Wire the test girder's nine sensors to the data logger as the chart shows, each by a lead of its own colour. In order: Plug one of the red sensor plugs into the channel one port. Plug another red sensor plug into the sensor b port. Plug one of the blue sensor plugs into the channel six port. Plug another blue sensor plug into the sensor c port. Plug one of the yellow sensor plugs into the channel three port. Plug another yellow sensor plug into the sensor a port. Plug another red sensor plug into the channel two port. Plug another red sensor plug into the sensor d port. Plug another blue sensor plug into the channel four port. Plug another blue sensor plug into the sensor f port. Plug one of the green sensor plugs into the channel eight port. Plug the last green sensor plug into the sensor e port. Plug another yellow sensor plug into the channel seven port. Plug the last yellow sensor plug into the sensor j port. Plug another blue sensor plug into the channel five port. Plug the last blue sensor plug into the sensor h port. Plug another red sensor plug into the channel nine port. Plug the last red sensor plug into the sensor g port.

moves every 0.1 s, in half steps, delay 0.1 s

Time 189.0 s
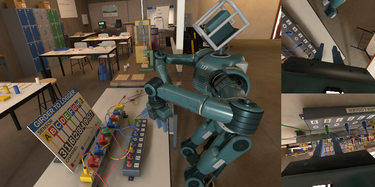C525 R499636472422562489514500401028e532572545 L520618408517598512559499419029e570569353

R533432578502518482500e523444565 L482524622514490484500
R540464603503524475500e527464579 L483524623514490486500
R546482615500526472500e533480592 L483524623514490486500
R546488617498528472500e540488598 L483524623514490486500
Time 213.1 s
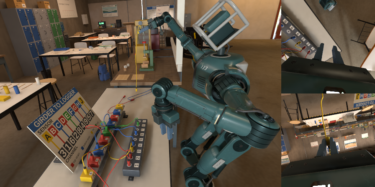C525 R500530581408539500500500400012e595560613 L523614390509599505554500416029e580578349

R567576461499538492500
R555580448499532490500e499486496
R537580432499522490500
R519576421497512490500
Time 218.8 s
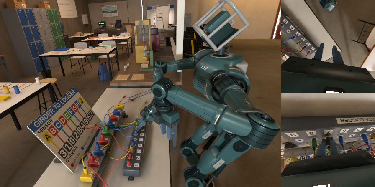C525 R488653459436577491514500401012e531584534 L523614390509599505554500416029e580578349

hold
hold
hold
R500498500
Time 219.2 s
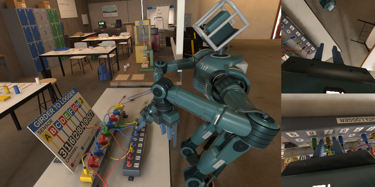C525 R488652459436577491514500401028e531584534 L523614390509599505554500416029e580578349

R510484501e498480500
R521464503e499470506
R533430506e500454516
R538402509500498498500e502440528
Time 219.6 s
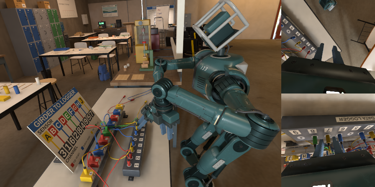C525 R490650459436577491514500401028e531581535 L522614390509599505554500416029e579578349

R528398524503492490500e505440548
R512408545505486479500e509444567
R506452576509476462500e512470591
R506494600514466452500e516498601
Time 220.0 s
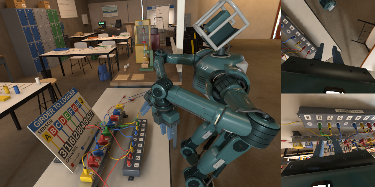C525 R496630463441580490518501402028e533568545 L523614390509599505554500416029e580578349

R505516612519462447500e518510588
R505522612521462447500
R507522610525462448500
R507524612530462452500
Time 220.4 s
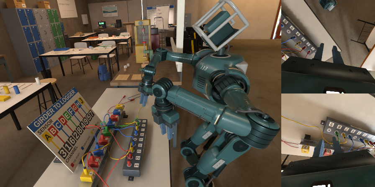C525 R498628488480597490545501411028e536569563 L523614390509599505554500416029e580578349

R505524612532462455500
R504522615536462457500e494506489
R503522613541462458500e493500479
R503522613543462462500e491506475
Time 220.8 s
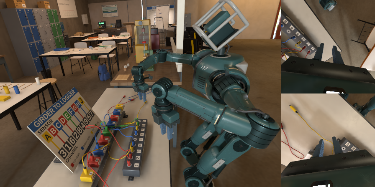C525 R499633512513598513569500428028e536571565 L522614390509599505554500416029e580578349

R503520613546462465500e493498475
R503522611546462469500e492492473
R501532609547462475500
R502546601546466480500
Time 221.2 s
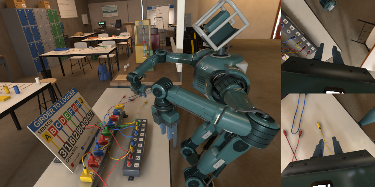C525 R499637536528582550587500451028e535571560 L522614390509599505554500416029e580578349

R504558572532478485500
R503562540515488494500
R502544516506494499500
R501522506
